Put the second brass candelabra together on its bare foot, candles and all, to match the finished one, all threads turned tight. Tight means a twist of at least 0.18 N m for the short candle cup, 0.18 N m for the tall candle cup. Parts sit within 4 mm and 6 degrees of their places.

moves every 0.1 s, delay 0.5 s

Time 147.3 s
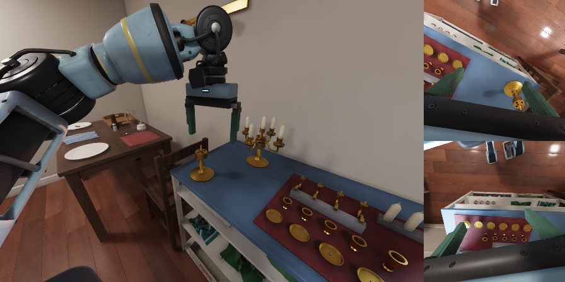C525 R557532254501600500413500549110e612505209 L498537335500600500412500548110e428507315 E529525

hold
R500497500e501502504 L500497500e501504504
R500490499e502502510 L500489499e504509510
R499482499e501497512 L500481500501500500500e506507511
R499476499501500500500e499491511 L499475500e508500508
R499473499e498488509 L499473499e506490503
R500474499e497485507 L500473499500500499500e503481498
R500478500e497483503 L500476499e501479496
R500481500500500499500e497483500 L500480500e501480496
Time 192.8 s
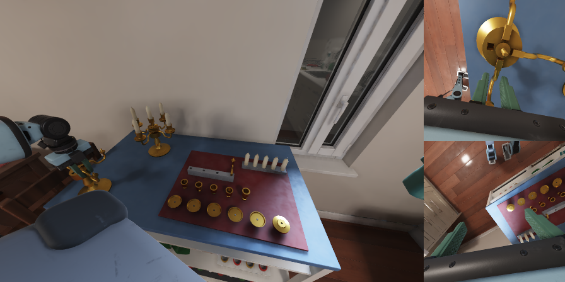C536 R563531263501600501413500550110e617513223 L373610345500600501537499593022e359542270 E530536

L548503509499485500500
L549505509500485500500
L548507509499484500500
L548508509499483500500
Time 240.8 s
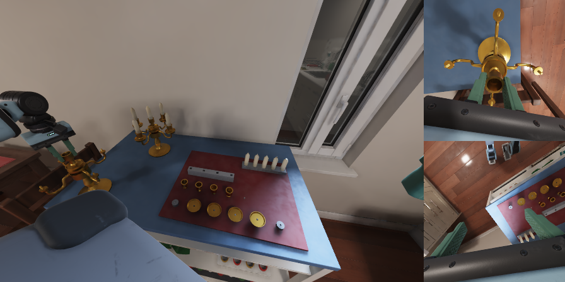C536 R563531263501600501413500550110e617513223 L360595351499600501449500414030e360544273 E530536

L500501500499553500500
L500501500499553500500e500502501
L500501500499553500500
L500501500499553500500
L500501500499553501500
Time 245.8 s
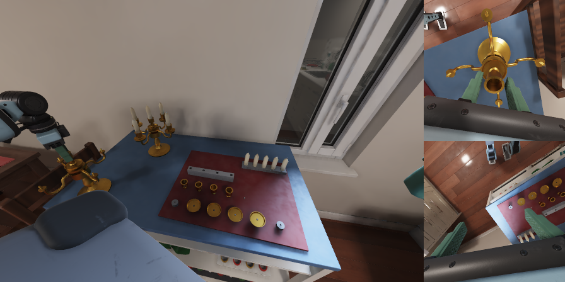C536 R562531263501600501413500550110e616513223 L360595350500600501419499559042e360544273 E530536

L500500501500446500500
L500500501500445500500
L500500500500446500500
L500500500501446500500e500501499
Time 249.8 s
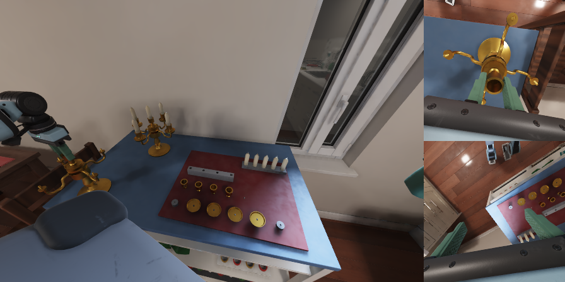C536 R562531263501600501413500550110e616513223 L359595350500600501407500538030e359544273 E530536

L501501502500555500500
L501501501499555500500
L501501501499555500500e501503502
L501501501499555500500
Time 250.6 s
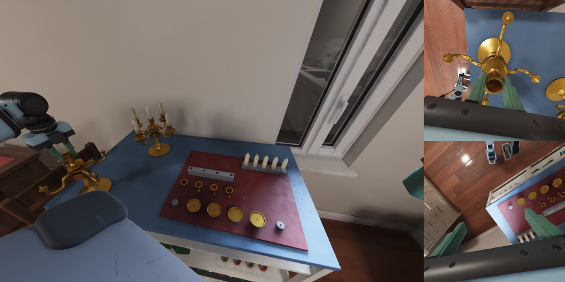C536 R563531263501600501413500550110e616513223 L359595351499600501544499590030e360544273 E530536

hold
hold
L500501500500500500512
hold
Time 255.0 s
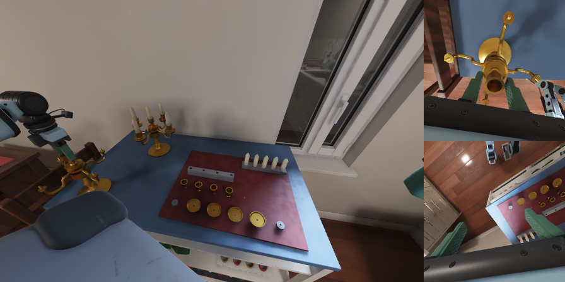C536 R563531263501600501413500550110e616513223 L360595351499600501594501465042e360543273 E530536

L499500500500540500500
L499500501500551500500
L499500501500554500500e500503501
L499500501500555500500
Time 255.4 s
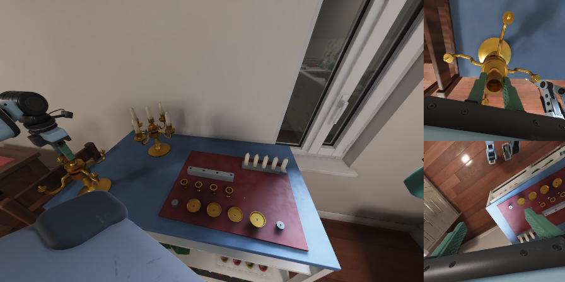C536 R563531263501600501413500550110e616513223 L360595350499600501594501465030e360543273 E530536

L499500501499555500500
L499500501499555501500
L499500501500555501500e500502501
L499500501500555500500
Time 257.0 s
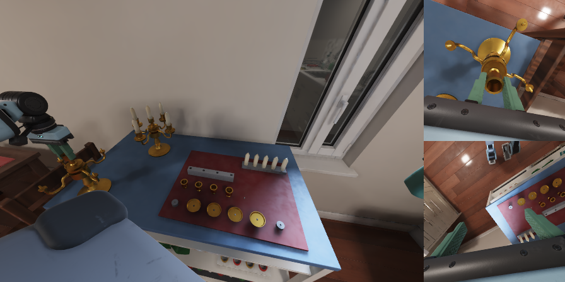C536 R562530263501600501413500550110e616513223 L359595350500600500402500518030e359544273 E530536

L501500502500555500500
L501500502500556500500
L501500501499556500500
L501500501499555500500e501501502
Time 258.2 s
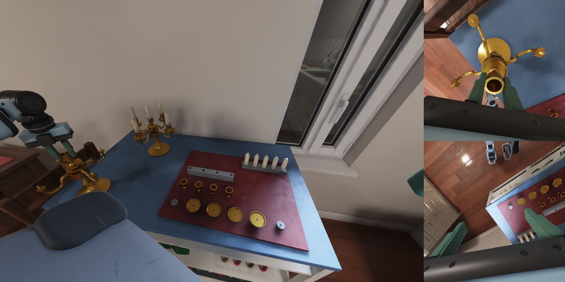C536 R562530263501600501413500550110e616512223 L359594350500600501589500546030e359543273 E530536

hold
hold
hold
L500501500500498500500
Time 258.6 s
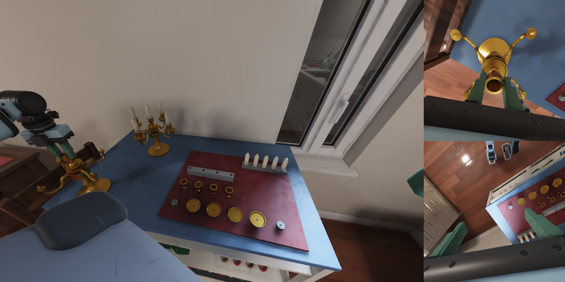C536 R562530263501600501413500550110e616512223 L359594350500600501599500516030e359544273 E530536

L500501500500481500500
L500500500500460500500
L500499500500449500500e500501501
L500499500501446500500
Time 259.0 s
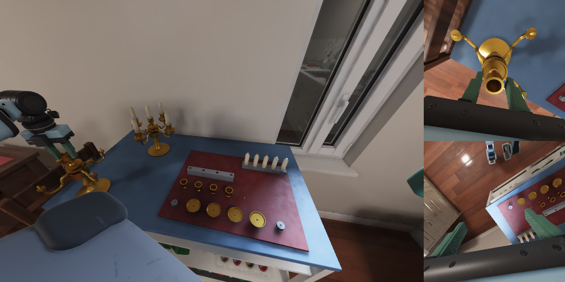C536 R562530263501600501413500550110e616512222 L359594350499600501599501516042e359544272 E530536

L500500500501445500500
L500501500500445500500e500501501
L500500501500446500500
L500500500501446500500
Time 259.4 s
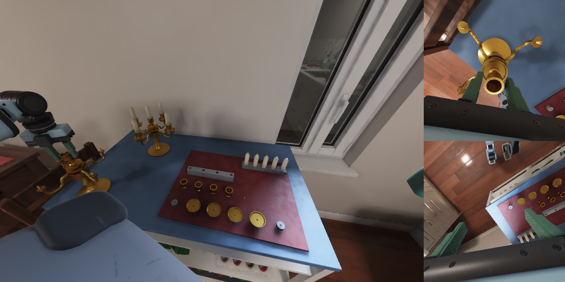C536 R562530263501600501413500550110e616512222 L359594350499600501590501544042e359543273 E530536

L500500500501446500500
L500499500500446499500e500503499
L500500500500446499500
L500500500500445500500
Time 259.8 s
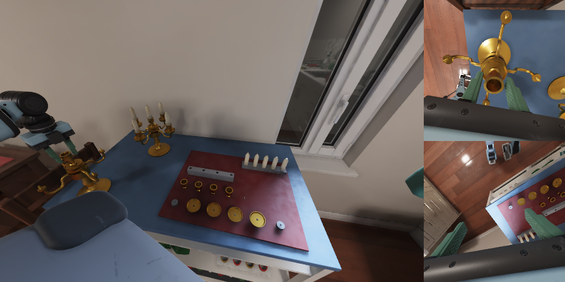C536 R562530263501600501413500550110e616512223 L359595350499600501528500596042e359544273 E530536

L500500500500445500500
L500500500500446500500
L500500500500446500500e500502499
L500500500501446500500
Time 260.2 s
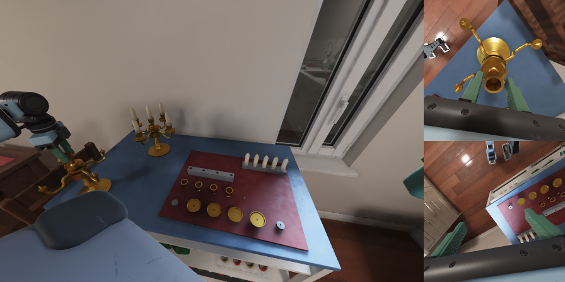C536 R563531263501600501413500550110e616513223 L360595351499600501449499586042e360544273 E530536

L500500500501446500500
L500500500500446500500
L500500500500446500500e500502501
L500500500500446500500
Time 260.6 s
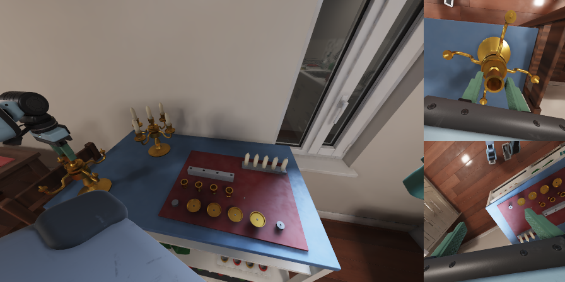C536 R563531263501600501413500550110e616513223 L360595351499600500402499521042e360544273 E530536

L500500500501446500500
L500500500501445500500
L500499500500445500500
L500499500500446500500e500503499
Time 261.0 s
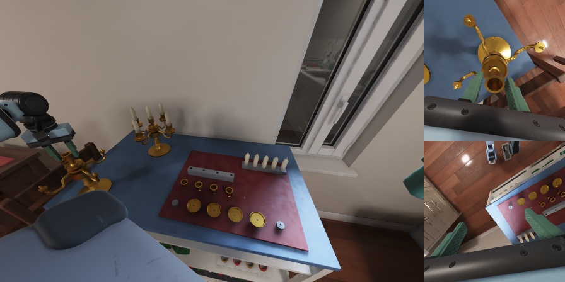C536 R563531263501600501413500550110e616513223 L360595351499600501418500443042e360543273 E530536

L500500500501446500500
L500500500501446500500
L500500500500446500500
L500500500500447500500
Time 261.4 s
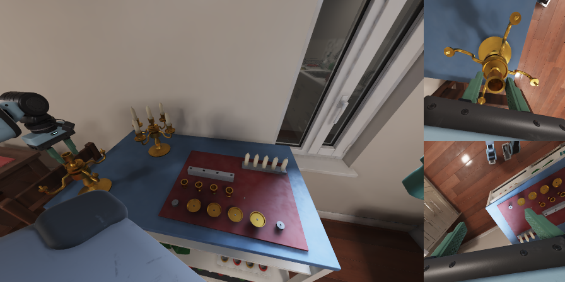C536 R563531263501600501413500550110e617513223 L360595351499600501486501401042e360543273 E530536

L500500500501464500500
L500500500501486500500
L500500500500497500500
L500500500500500500460
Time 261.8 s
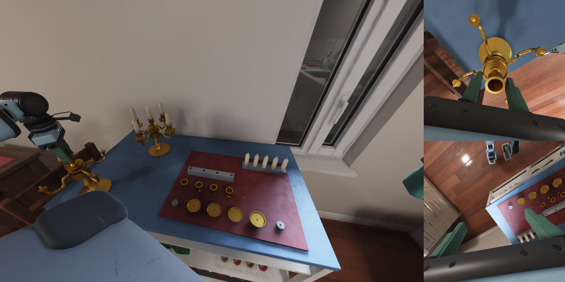C536 R563531263501600501413500550110e617513223 L360595351499600501563501422042e360544273 E530536

L500500500500500500460
L500500500500500500462
hold
L499500500500502500500
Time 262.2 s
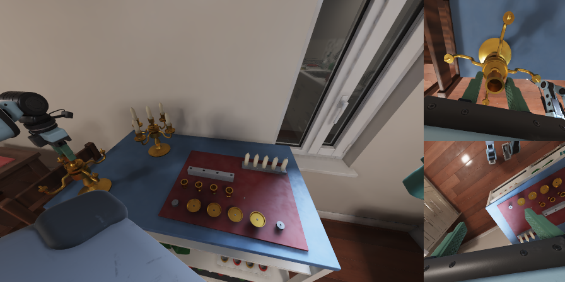C536 R563531263501600501413500550110e616513223 L360595351499600501594501465042e360543273 E530536

L499500500500519500500e500504501
L499500500500540500500
L499500500500552500500
L499500500499555500500
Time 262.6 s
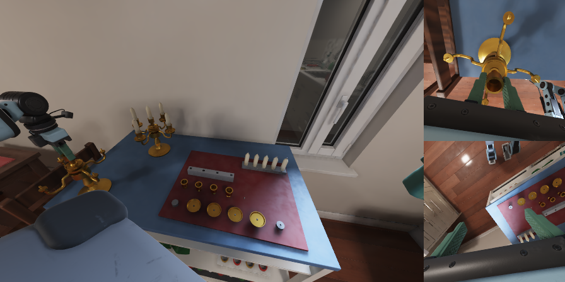C536 R563531263501600501413500550110e616513223 L360595351499600501594501465030e360543273 E530536

L499500501499555501500e500503500
L499500501500555500500
L499500501500555500500
L498500501500555500500
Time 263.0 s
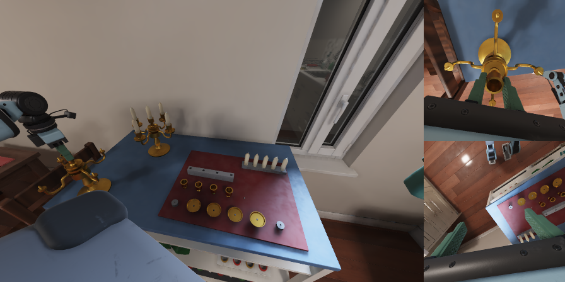C536 R562531263501600501413500550110e616513223 L360595350500600501580501440030e359543273 E530536

L498500501500555501500e500502500
L499500502500555501500
L499500502500555501500
L499500502500555501500
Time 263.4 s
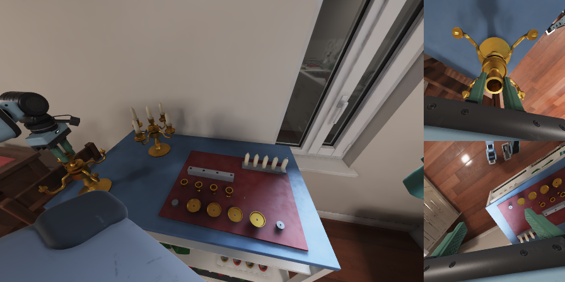C536 R563531263501600501413500550110e616513223 L360595351500600501510501400030e359544273 E530536

L499500502500555501500e500504500
L499500502500555501500
L499500502500555501500
L500500502500555501500
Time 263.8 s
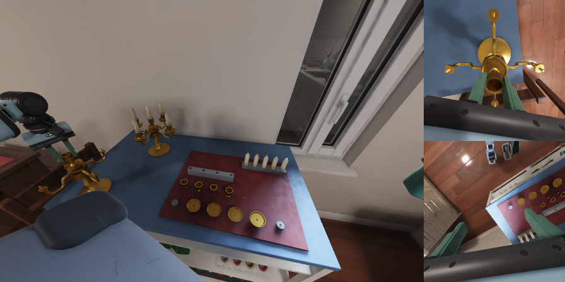C536 R563531263501600501413500550110e616513223 L360595350500600501434500425030e359544273 E530536

L500500502500555501500
L500500502500555501500e500502501
L500500502500555501500
L500500502500555501500
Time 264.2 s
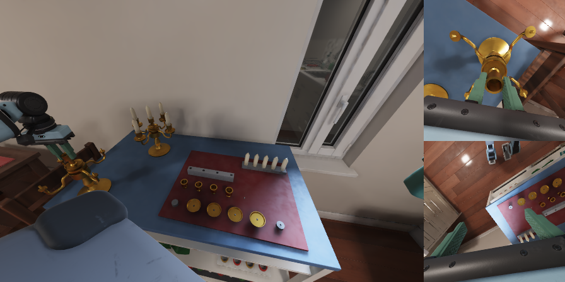C536 R562531263501600501413500550110e616513223 L360595350500600501400500497030e359544273 E530536

L500500502500555501500
L500500502500555501500e500502501
L500500502500555501500
L501500501500555501500
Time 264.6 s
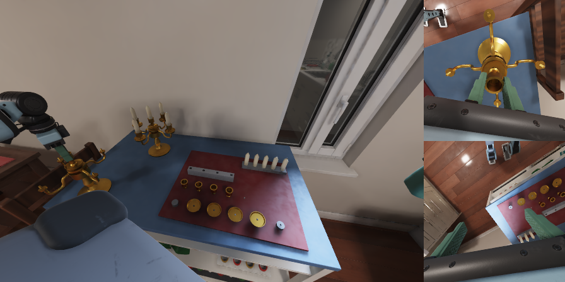C536 R562531263501600501413500550110e616513223 L360595350500600501438499578030e359544273 E530536

L501500501500555501500e500502500
L500500501500555501500
L500500501500555501500
L500500501500553501500
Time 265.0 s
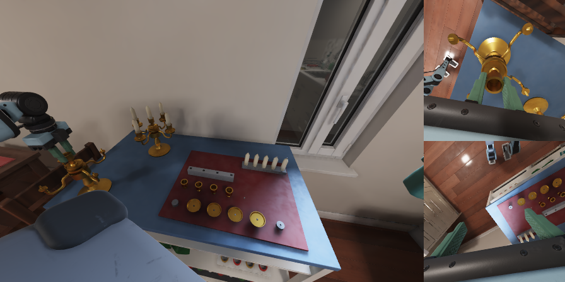C536 R563531263501600501413500550110e616513223 L359595350500600501504499600030e359544273 E530536

L500500501500536501500
L500500501500514501500
L500500501500503501500
hold
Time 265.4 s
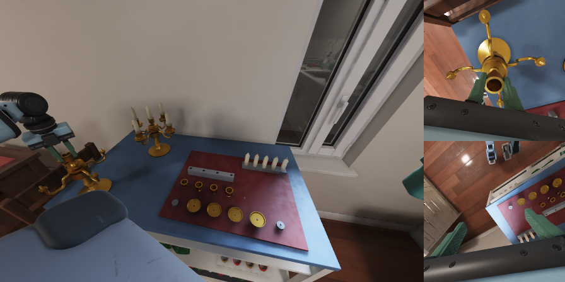C536 R563531263501600501413500550110e617513223 L360595351500600501577499564030e360545273 E530536

L500500501500500501513
hold
hold
hold
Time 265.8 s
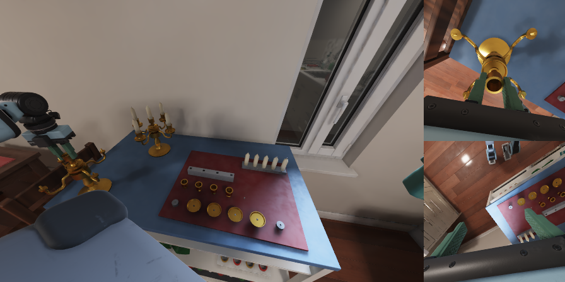C536 R563531263501600501413500550110e617513223 L360595351500600501599500517030e360544273 E530536

L500500499500498500500
L500500499500481500500e500503500
L499501500500459500500
L500500500500449500500
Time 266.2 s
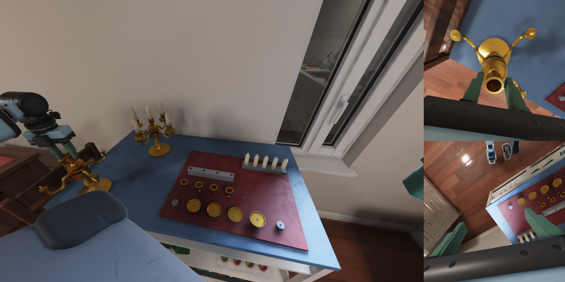C536 R563531263501600501413500550110e617513223 L360595351500600501599500516043e360544273 E530536

L500499500500446500500e500500500
L500500500500445500500
L500501500500446500500
L500500500500446500500e500502499
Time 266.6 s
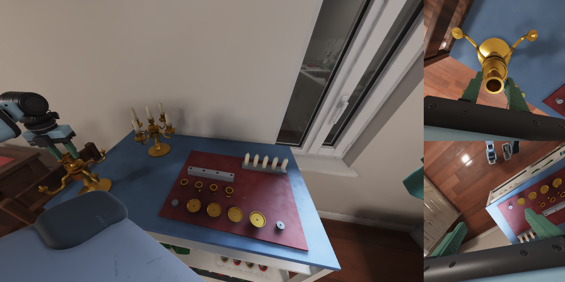C536 R563531263501600501413500550110e616513223 L360595351499600501596500528043e359544273 E530536

L500500500501445500500
L500500500501446500500
L500500500500446500500
L500500500500446500500
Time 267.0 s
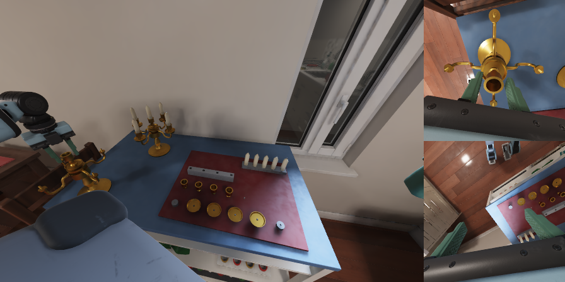C536 R562530263501600501413500550110e616512223 L360595351499600501547500588043e360544273 E530536

L500500500500446500500e500503500
L500500500500445500500
L500500500500446500500
L500500500501446500500
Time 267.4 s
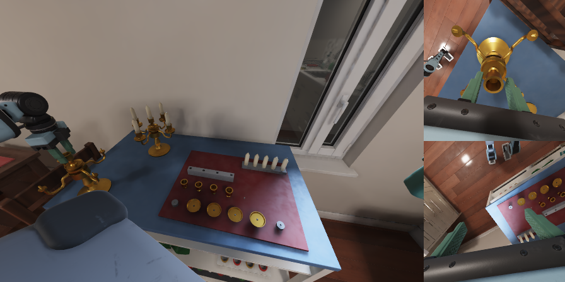C536 R562531263501600501413500550110e616513223 L359595351499600501468499595043e360544273 E530536

L500500500501446500500
L500500500500445500500e500503499
L500500500500445500500
L500500500501446500500
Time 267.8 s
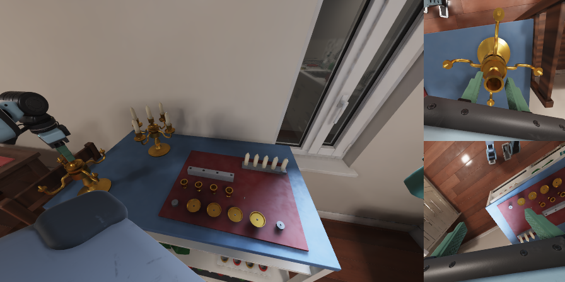C536 R562531263501600501413500550110e616513223 L360595351499600500408499540043e360544273 E530536

L500500500501446500500
L500500500500446499500
L500500500500446499500e500502499
L500500500501446500500
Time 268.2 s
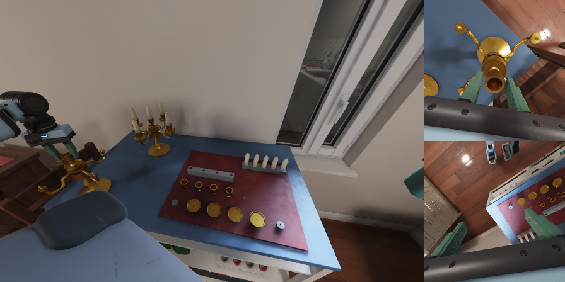C536 R562531263501600501413500550110e616513223 L359595351499600501408499460043e360544273 E530536

L500500500501447501500
L500500500500464500500
L500500500500486500500
L500500500500497500500
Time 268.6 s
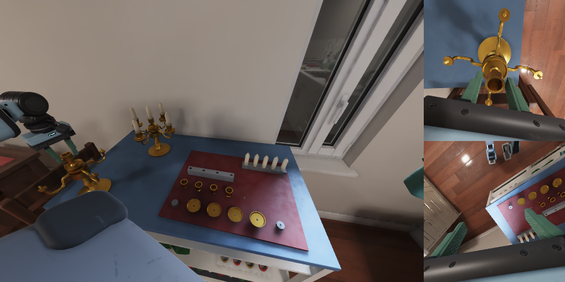C536 R563531263501600501413500550110e616513223 L359595351500600500476500403043e360544273 E530536

L500500500500500500460
L500500500500500500460
L500500500500500500467
hold
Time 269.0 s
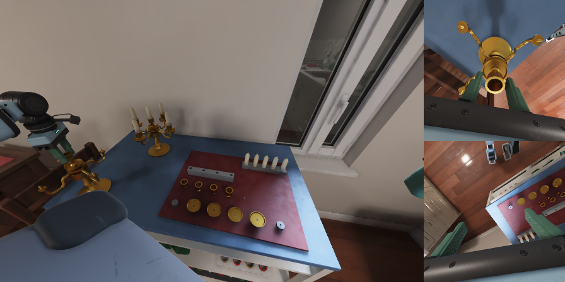C536 R562530263501600501413500550110e616513223 L359595350499600501536501407043e360543273 E530536

L500500501500502500500
L500500501500518500500
L500500501500538500500e500503501
L500500501500548500500
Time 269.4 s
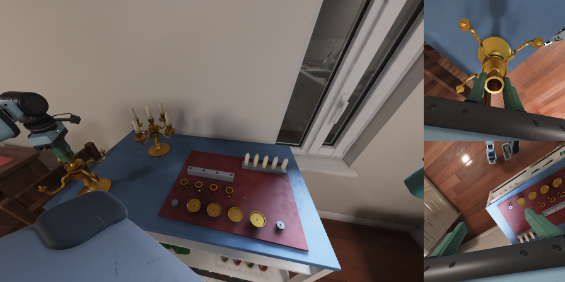C536 R562530263501600501413500550110e616513223 L360595350499600500539501408031e360543273 E530536

L500500501500551500500
L500500501500552500500
L500500501499552500500e500503502
L500500501499552500500
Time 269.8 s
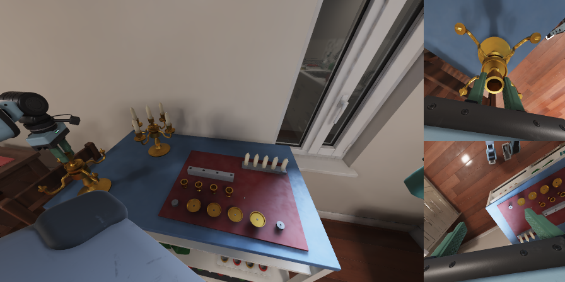C536 R562530263501600501413500550110e616513223 L360595350499600501521501402030e360543273 E530536

L500500501499552500500
L500500501499552500500
L500500501499552501500
L500500501500552501500e500503500
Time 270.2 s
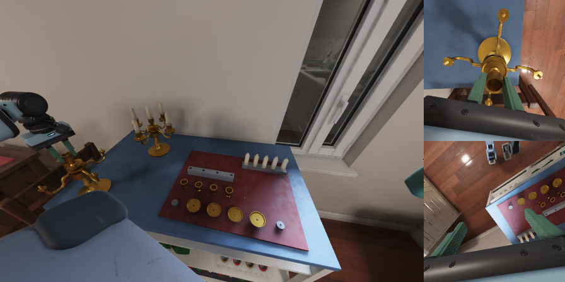C536 R562530263501600501413500550110e616513223 L360595350499600501448501415030e359543273 E530536

L500500501500552501500
L500500501500551501500
L500500501500551501500
L500500501500551501500e500502501
